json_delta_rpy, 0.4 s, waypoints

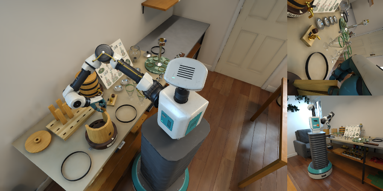R 273 -387 1002, -28 38 -88, -85 -53 4, 9, tips 14 34 125, 22 58 125, 5 59 126, -10 40 66, -22 39 60. Base. Camera 491 276 1857, -44 -51 -74, -78 63 3

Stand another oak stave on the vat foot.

{"arm": {"position": {"x": 0.8, "y": 0.9, "z": -5.7}, "rotation": {"roll": -0.7, "pitch": 0.2, "yaw": 0.0}, "grip": 0.00, "thumb": {"thumb_x": 1.4, "thumb_y": 10.1, "thumb_z": -3.0}, "index": {"index_x": -0.7, "index_y": -5.6, "index_z": -1.9}, "middle": {"middle_x": 0.0, "middle_y": -4.7, "middle_z": -1.9}, "little": {"little_x": 0.2, "little_y": 0.0, "little_z": -0.6}}, "base": {"forward": 0.1, "left": 0.0, "turn_left": 0.0}}
